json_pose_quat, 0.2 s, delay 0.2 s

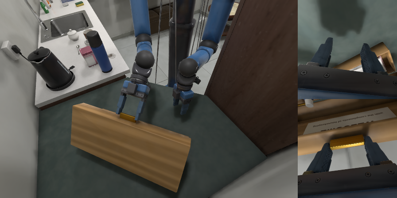R 675 -15 226, 87 0 -49, 0 100 0, 70. L 485 149 76, 26 0 -96, 68 71 19, 61. Base. Camera 876 194 673, -53 -29 -80, -37 92 -9
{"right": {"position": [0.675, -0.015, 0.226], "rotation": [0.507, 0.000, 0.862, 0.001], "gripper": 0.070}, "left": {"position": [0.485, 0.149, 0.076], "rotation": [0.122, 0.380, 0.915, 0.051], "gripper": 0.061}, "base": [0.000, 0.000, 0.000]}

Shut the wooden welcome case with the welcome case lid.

{"right": {"position": [0.615, -0.014, 0.155], "rotation": [0.500, 0.003, 0.866, -0.002], "gripper": 0.060}, "left": {"position": [0.486, 0.149, 0.076]}}
